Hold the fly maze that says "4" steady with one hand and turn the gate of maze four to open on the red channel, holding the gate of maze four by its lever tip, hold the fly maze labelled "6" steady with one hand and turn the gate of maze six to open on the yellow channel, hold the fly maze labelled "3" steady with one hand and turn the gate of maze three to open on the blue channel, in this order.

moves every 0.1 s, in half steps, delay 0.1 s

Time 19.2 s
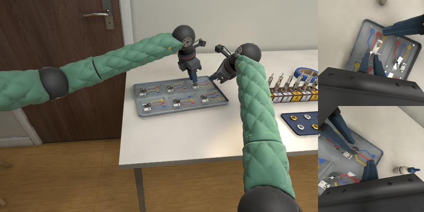C539 R562610437467577555554468578000e556596286 L543611435531594513538500408015e408584387

hold
hold
R496496499 L496496499
R494494501 L494496501
hold
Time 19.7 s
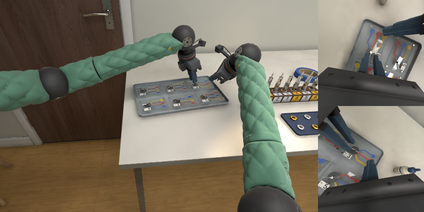C539 R562610437467577555554468578000e556596286 L543611435531594513538500408015e408584387

hold
hold
R497506498 L497504500
R497516498e482508514 L494510501498500499500
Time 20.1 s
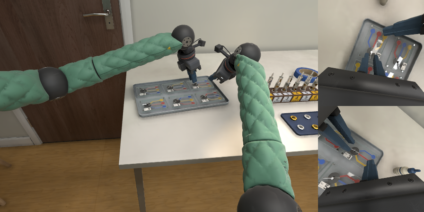C539 R562610438467577555554468578000e556596286 L543611435531594513538500408015e408584387

R497520498 L494516501
R494518498 L496514502
R497512498 L497510500
R497508498 L497504498
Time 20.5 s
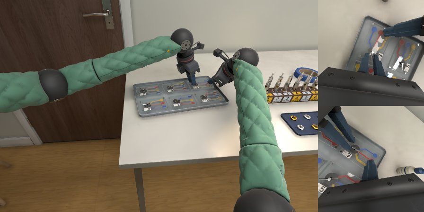C539 R562614437467577555554468578000e555599286 L542614436532594513538500408015e407586387

L497500498
hold
L499498502500500500485
hold
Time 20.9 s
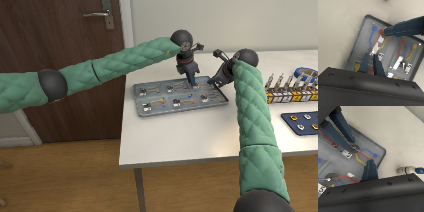C539 R562614437467576555554467578000e555599285 L542615436532594513538500408015e407586387

hold
L498496499
hold
hold
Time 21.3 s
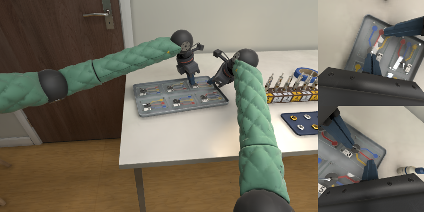C539 R562614437467576555554467578000e555599285 L542615436532594513538500408002e407586387

L498496499500490500500
L500496497500480500500e519508487
L501496496500472500500
L501496496500466500500
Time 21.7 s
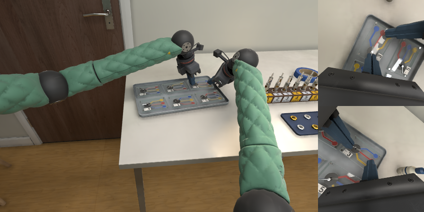C539 R562614437467576555554467578000e555599285 L542615435530594516547500411002e408587386

L502496494500462500500
L502496494500464500500
L502496494500468500500
L501496496501472498500
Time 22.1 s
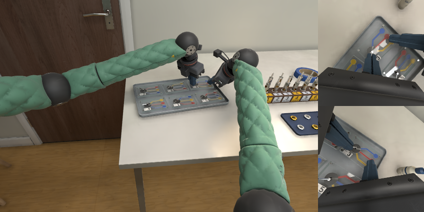C539 R562614437467576555554467578000e555599285 L543615435525594522566500425002e410588384

L500496497501478498500
L500496497498486499500
hold
hold
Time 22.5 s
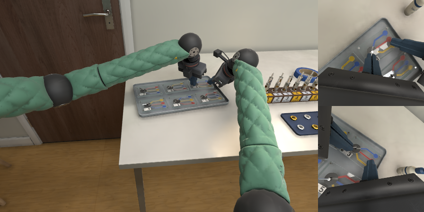C539 R562614437467576555554467578000e555599285 L543615434522594526577500437002e412589383

L498496499500500500513
hold
hold
hold
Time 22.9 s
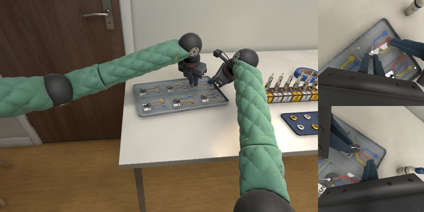C539 R562614437467576555554467578000e555599285 L543615434522594526578500437015e413588383

R498504499
R499492494
R500476490
R503456475 L497492498
R506444458 L497484498
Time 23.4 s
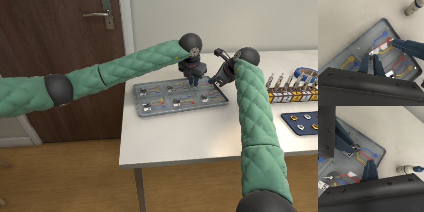C539 R562612436467577555554468578000e556598285 L543615434522594526578500437015e413588383

R512442437500500500500 L495472496
R513446425499500502520e524508458 L495462494500500500513
R517450416 L492454491
R516452417500500500540 L487448488500500500525
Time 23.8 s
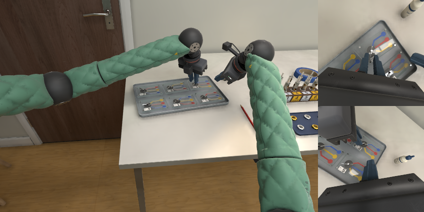C539 R565601422467577555554468577003e562599275 L543609433522594526578500437018e412587384

R516452420 L480438483e502490504
R512456429 L476430475
R508470456 L476430472
L477436473
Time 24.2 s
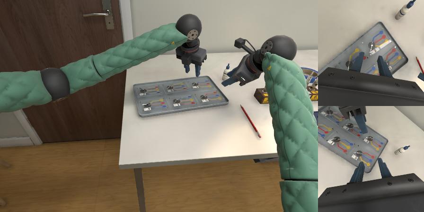C539 R568592407468577555555467577040e569600263 L539596429522594526578500437040e410584386

R497496500 L484452481
L488466489e501478508
L492480494
R497496498
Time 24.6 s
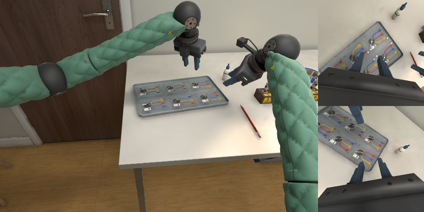C539 R569592406467577555555468577040e570600261 L536588426522594526578500437040e408581389

hold
R498498499 L498498499
hold
hold
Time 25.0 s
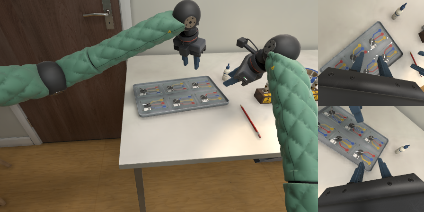C539 R569592406467577555554468577040e570600261 L536588426521594526578500437040e408580389

hold
hold
hold
hold
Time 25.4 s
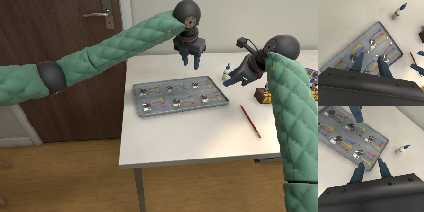C539 R569592406467577555554468578040e570600261 L536588426521594526578500437040e408580389

hold
hold
hold
hold
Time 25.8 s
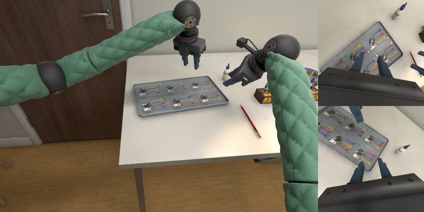C539 R569592406467577555554468578040e570600261 L536588426521594526578500437040e408580389

done
